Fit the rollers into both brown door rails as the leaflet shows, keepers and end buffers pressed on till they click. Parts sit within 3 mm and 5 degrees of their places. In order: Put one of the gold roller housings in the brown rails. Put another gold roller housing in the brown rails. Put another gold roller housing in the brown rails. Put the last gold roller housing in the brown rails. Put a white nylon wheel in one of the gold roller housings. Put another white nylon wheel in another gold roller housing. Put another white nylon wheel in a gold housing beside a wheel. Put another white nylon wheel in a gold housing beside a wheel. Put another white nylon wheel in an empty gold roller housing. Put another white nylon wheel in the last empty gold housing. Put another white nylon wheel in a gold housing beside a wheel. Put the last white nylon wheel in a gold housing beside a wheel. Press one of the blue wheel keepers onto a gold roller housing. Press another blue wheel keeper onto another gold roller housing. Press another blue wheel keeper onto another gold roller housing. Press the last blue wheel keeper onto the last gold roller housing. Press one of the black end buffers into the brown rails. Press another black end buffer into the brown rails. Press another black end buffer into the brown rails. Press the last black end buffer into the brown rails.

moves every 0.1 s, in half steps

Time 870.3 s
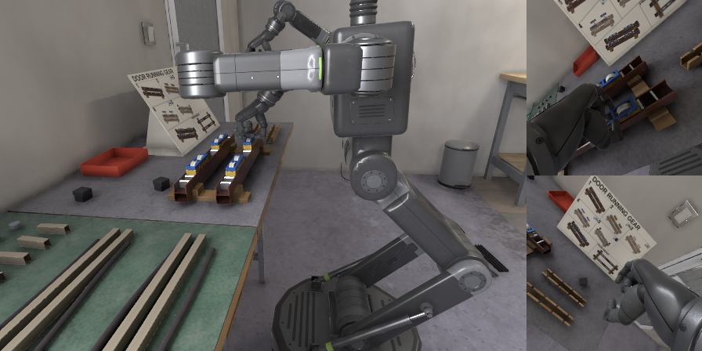C523 R497522580500600500400500498021t517522608i517573612m506543577r490540566l478539559e584511604 L489570488501600499599499483011t517471606i518436608m506456564r490458557l478459552e470514419

Rt499471516i504530514m499537547
Rt500472508i506525505m501557537
Rt498481500i506512499m502543518
Rt498492498i504504499m502528502
Rt498497499m501512499
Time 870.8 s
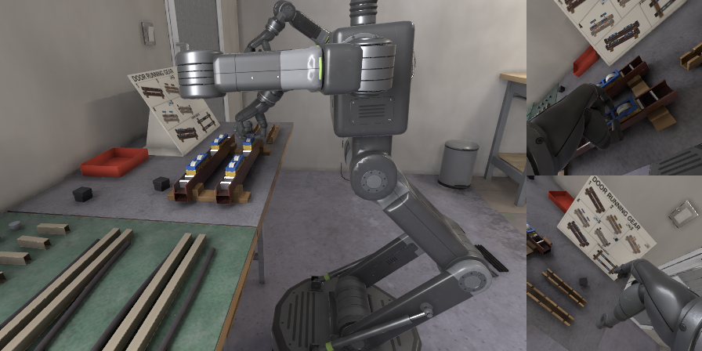C523 R497522580500600500400500498096t516489623i523602625m506599626r490540566l478539559e584511604 L490570488501600499599499483011t517471606i518436608m506456564r490458557l478459552e470514419

hold
hold
hold
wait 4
R491506509t500505501i500499500m500498500 L500502498
R481514524500502500500t500512501i500493501m500493500 L500506498t500499499
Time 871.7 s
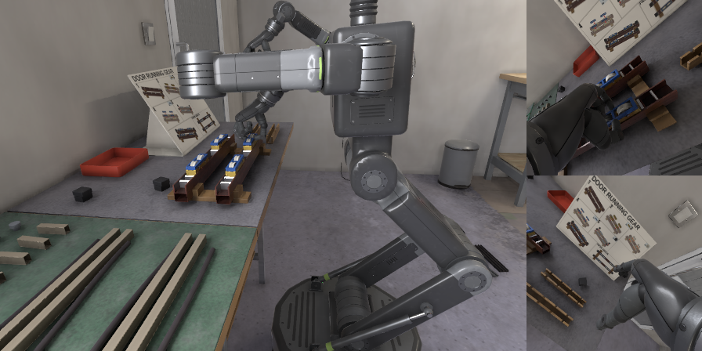C523 R496523581500600500400500498096t515490623i524605625m507605625r490540566l478539559e584511604 L490570488501600499599499483011t517471606i518436608m506456564r490458557l478459552e470514419

R463528545t500517501i500488501m500487500 L500506498t500499500i500501500
R451538560500504500500t500514500i500486500m500487500 Lt500501500i500499500
R444546571502504500500t500514500i500488500m500487500 Lt500502500i500498500
R439550576502506502500t500513500i500488500m500488500 Lt500502500i500498500
R437550576t500512500i500487500m500488500 Lt500503500i500497500
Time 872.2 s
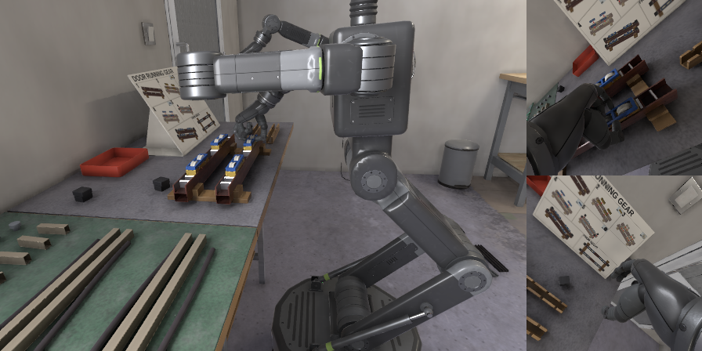C523 R483533597500600500400500502056t515513624i524584625m507585625r490540566l478539559e580511604 L490571488501600499599499483014t517473607i518434608m506456564r490458557l478459552e470514419

R437550578500506502500t500505500i500488500m500488500 Lt499504500i499496500m500500502r500500501l500501501
R437550576t500503500i500495500m500495500 Lm500501505r500500502l501502503
R435550574502506500500t500502500i500497500m500496500 L501496496m500501507r500502507
R427552563m500499500e437494501 L501482496m500500506l501501505e500470502
R418552551502506502500t500500501m500498500 L499460496m500500505r500500504e502442502
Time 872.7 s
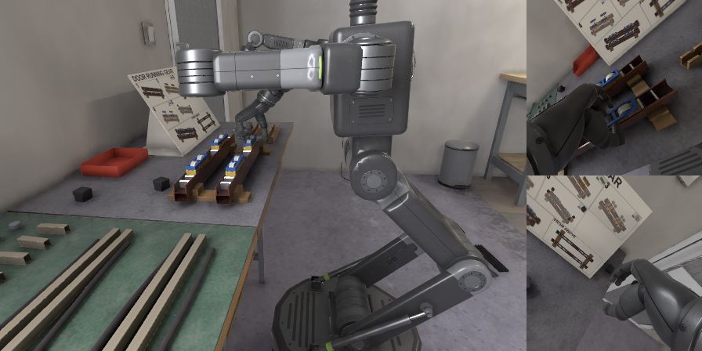C523 R468545613501600499400501505043t515518624i524576625m507576625r490540566l478539559e568510605 L490570488501600499599499483019t516477607i517430608m506457571r490460563l479461555e470513419

R409552534502506502500t500501500i500499500 L491434489r500500502l500500503e504424488
R406552521t500506499i500496499m500497499r500500498l501500498 L485416474r500500502l500500502e507406463
R400552508502504500500t500501500i500499500m500499500r500500501l501500500 L473412450500502500500e512416429
R401548503502506502500i500501500r500500501 L461422428500504500500e516438395
R401546499502506502500m500501501 L453440415500504500500
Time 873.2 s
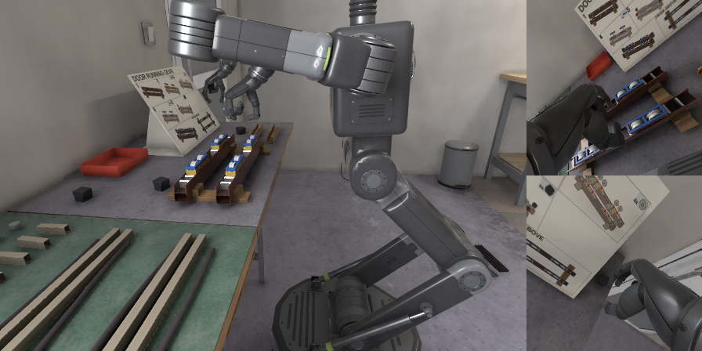C523 R443560619501600499400501510040t515519624i524574625m507574625r490540566l479539559e545511602 L483551477501600499598499481019t516477607i517430608m506457574r490460566l478461559e472494405

R407546497i500501500l500500501 L448450408500504500500
R428542496502504502500 L446460406500504500500
R454540498 L445464404500504500500
R478530499 L445468402500504500500
R494520497 L447468402500504502500
